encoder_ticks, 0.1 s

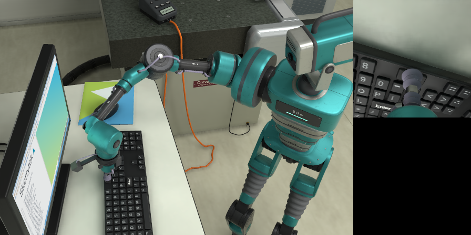R joints -42 127 35 63 -63 67 14, 504 -415 20, 5 -6 -100, -28 -96 5, 40. Torso joints 439. Camera 1048 135 1054, -61 -35 -71, -53 85 3
1568,3495,2441,2765,1335,2812,2207,40,439

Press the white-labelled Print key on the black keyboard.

1567,3495,2441,2765,1335,2811,2208,40,439
